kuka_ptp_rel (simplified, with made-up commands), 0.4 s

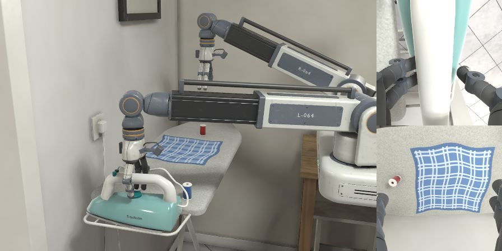R joints 8 113 175 0 -113 -98, 594 -249 1157, 0 0 -100, 0 100 0, 126, tips 0 -75 146, 12 74 147, -12 74 147. L joints 18 93 212 -2 -94 -108, 646 375 962, -2 4 -100, 0 100 4, 44, tips 0 31 145, 12 -30 146, -12 -29 146. Torso joints 659. Camera 209 1355 1451, 27 -92 -28, -96 -28 0

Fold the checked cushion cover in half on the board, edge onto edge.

R: PTP_REL {A1 0.37, A2 -1.50, A3 1.2, A4 -0.02, A5 1.43, A6 6.09}
R: GRIP(122.3)
R: SET_thumb({thumb_x 0.0, thumb_y 4.0, thumb_z 2.0})
R: SET_index({index_x 0.0, index_y -3.0, index_z 1.5})
R: SET_middle({middle_x 0.0, middle_y -3.0, middle_z 1.5})
L: PTP_REL {A1 0.05, A2 2.41, A3 2.3, A4 -0.01, A5 -2.40, A6 -0.14}
L: GRIP(49.3)
L: SET_thumb({thumb_x 0.0, thumb_y 3.2, thumb_z 0.0})
L: SET_index({index_x 0.0, index_y -3.5, index_z 0.1})
L: SET_middle({middle_x 0.0, middle_y -2.5, middle_z 0.1})
